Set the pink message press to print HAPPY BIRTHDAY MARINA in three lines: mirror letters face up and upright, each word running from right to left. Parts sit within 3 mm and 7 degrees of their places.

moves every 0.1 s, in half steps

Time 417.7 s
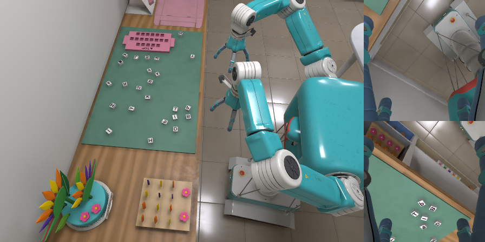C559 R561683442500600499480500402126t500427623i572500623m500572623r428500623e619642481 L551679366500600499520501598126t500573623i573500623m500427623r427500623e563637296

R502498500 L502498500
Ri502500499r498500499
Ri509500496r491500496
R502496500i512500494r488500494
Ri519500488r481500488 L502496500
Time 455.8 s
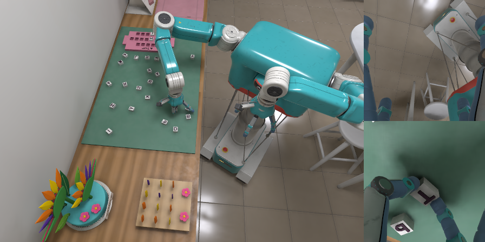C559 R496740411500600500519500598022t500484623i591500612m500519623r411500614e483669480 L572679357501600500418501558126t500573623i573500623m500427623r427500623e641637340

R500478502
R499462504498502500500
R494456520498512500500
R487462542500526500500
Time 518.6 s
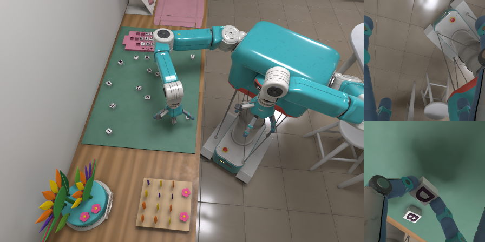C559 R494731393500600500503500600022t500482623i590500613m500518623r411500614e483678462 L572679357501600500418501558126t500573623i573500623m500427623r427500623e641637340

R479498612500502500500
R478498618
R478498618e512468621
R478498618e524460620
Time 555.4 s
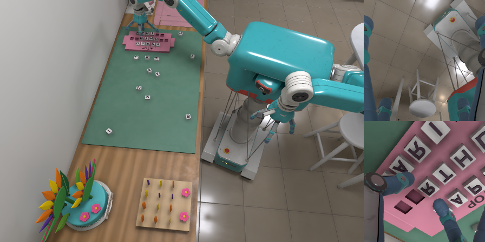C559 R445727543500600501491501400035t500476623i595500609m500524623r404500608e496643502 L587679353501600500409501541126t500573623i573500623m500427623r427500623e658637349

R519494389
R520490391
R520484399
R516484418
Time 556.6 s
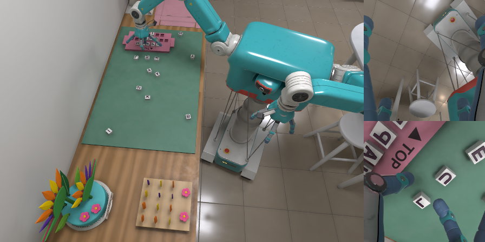C559 R450724510500600500490500400035t500476623i596500608m500524623r404500608e505629490 L587679353501600500409501541126t500573623i573500623m500427623r427500623e658637348

R500498498 B518501538
R498498492 L501500494 B524501551
B525501554
B521502545
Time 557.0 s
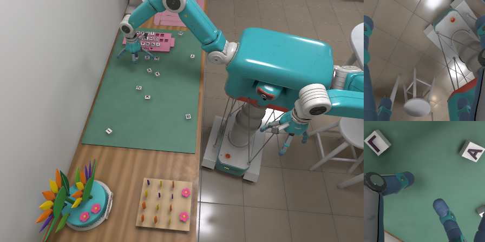C559 R442724483500600500501500400035t500476623i596500608m500524623r404500608e497629466 L595679342501600500405501531126t500573623i573500623m500427623r427500623e667637346

B513504525
hold
R503498512
hold
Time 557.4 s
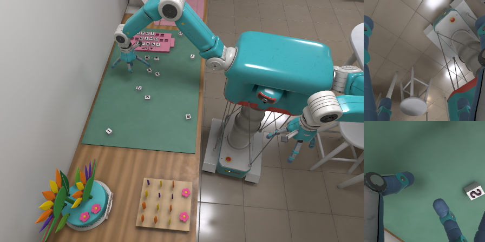C559 R437724467500600501508501400035t500476623i596500608m500524623r404500608e494629457 L600679336501600500403501524126t500573623i573500623m500427623r427500623e670637345

L500498500
hold
hold
hold
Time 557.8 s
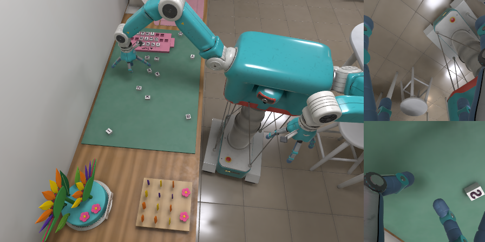C559 R437725467500600500508500400035t500476623i596500608m500524623r404500608e494629457 L599679336501600500403501524126t500573623i573500623m500427623r427500623e670637345

R500496502
hold
hold
B500500500
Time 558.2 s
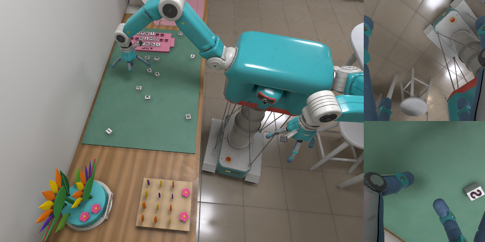C559 R437724467500600500508500400035t500476623i596500608m500524623r404500608e494629457 L599679336501600500403501524126t500573623i573500623m500427623r427500623e670637345

Re503502522
Re507502537
R500500500e505504540
Re505506538
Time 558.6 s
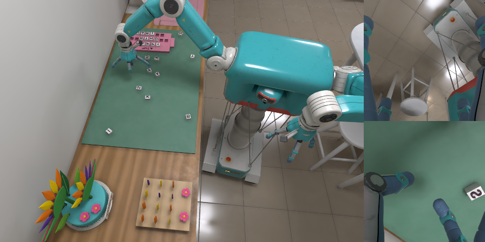C559 R437724467500600500508500400035t500476623i596500608m500524623r404500608e495629463 L599679336501600500403501524126t500573623i573500623m500427623r427500623e670637345

R502498500e507508537
Re507508537
R500496500e504510536
R498498490500496500500e500510525
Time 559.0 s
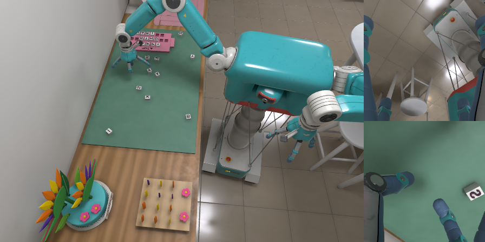C559 R437724467500600500508500400035t500476623i596500608m500524623r404500608e497631471 L599679336501600500403501524126t500573623i573500623m500427623r427500623e670637345

R494502473500492500500e493510506
R488502447500486500500e484512493
R482504422500480500500e474518487
R480504404500476500500e467522481
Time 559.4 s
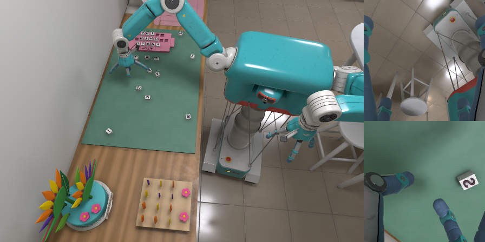C559 R435725457500600500518500402035t500476623i596500608m500524623r404500608e494633471 L599679336501600500403501524126t500573623i573500623m500427623r427500623e670637345

R478506396500474500500
R477506392498472500500
R477506390498472500500
R477506390498472500500
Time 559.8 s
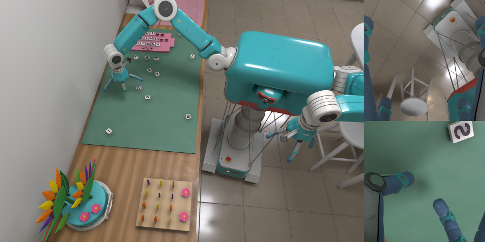C559 R430727433500600500537500407035t500476623i596500608m500524623r404500608e485640465 L599679336501600500403501524126t500573623i573500623m500427623r427500623e670637345

R477508392500472500500
R477508390500470500500
R477506390498470500500
R477504390498472500500
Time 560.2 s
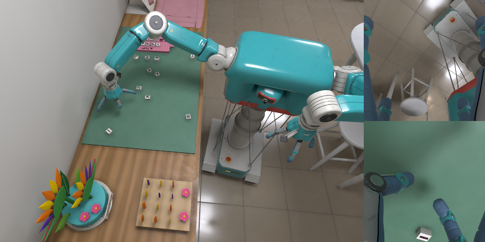C559 R425729410501600501557500418035t500476623i596500608m500524623r404500608e474658459 L599679336501600500403501524126t500573623i573500623m500427623r427500623e670637345

R474504389499472502500
R475504393499472502500
R481500400499474502500
R487498419500480502500
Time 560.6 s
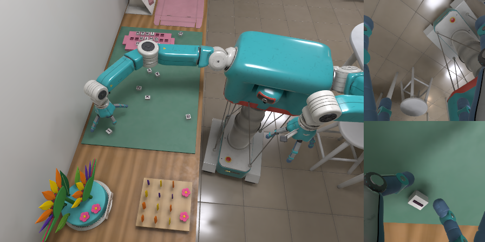C559 R419730388501600500571499430035t500476623i596500608m500524623r404500608e467681441 L599679336501600500403501524126t500573623i573500623m500427623r427500623e670637345

R491502443500484502500
R492504467500490502500
hold
hold
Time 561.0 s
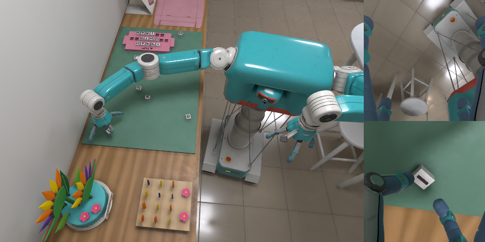C559 R418732379500600500576500436035t500476623i596500608m500524623r404500608e468685430 L599679336501600500403501524126t500573623i573500623m500427623r427500623e670637345

R500496502
hold
R500506500
R499522502498498500500
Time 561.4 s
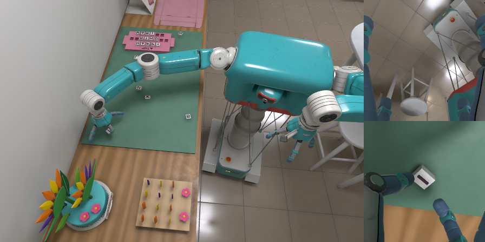C559 R417732379500600500576500436035t500476623i596500608m500524623r404500608e468685430 L599679336501600500403501524126t500573623i573500623m500427623r427500623e670637345

R497532505
R499532504
R500522502t500509500m500495500
R500510502t500510500
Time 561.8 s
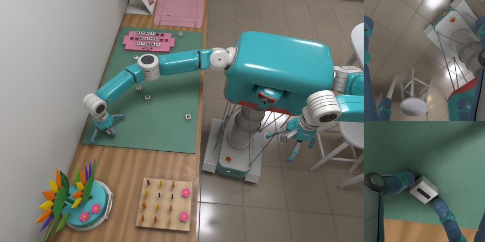C559 R417739379500600500577500436032t500478623i596500608m500523623r404500608e468688431 L599679336501600500403501524126t500573623i573500623m500427623r427500623e670637345

Rt500505500m500494500
Rt500504500m500494500
Rt500502499m500497499
Rt500504498i497500503m500496498r503500503
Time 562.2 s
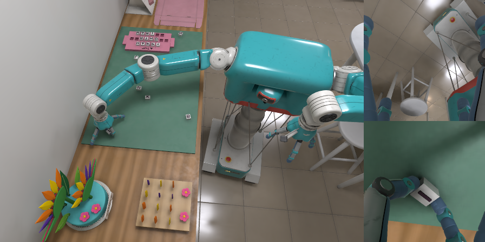C559 R417739380500600500577500436022t500484624i596500608m500519624r404500608e468688431 L599679336501600500403501524126t500573623i573500623m500427623r427500623e670637345

Ri496500503r504500503
Ri495500504r505500504
hold
Rt500502499i497500502r503500502
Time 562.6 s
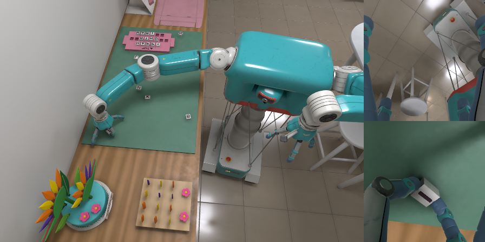C559 R417739380500600500577500436022t500484623i592500612m500520624r408500612e468688431 L599679336501600500403501524126t500573623i573500623m500427623r427500623e670637345

hold
R500486500
R500468500
R500458502
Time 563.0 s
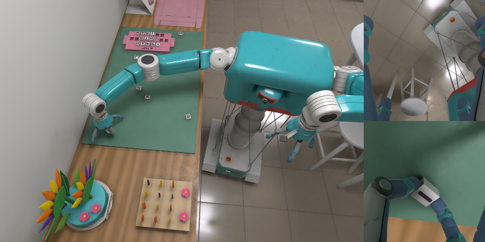C559 R417736379500600500577500436022t500484623i590500613m500519623r410500613e468687431 L599679336501600500403501524126t500573623i573500623m500427623r427500623e670637345

R501458504
R502458501
R502458500
R502462500
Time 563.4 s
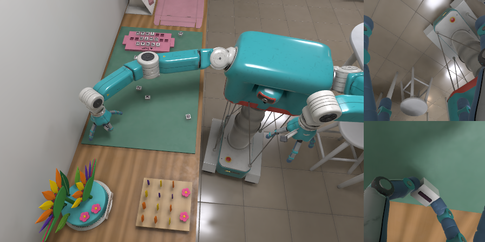C559 R417728379500600499577500436022t500484623i590500613m500519623r410500613e468683430 L599679336501600500403501524126t500573623i573500623m500427623r427500623e670637345

R502468500
R502478500
hold
R500496502
